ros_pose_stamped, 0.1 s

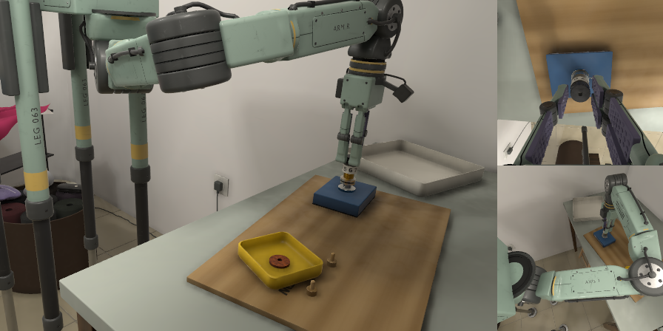R 664 184 112, 0 0 -100, 1 -100 0, 32. Base. Camera 917 -552 348, -52 78 -35, 82 58 7
pose: {position: {x: 0.6643, y: 0.1840, z: 0.1118}, orientation: {x: 1.000, y: 0.003, z: 0.000, w: 0.002}}
gripper: {position: 0.0315}
base: {forward: 0.0000, left: 0.0000, turn_left: 0.000}

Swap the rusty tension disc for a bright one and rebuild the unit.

pose: {position: {x: 0.6632, y: 0.1842, z: 0.1115}, orientation: {x: 0.970, y: 0.244, z: 0.000, w: 0.002}}
base: {forward: -0.0002, left: 0.0000, turn_left: 0.000}
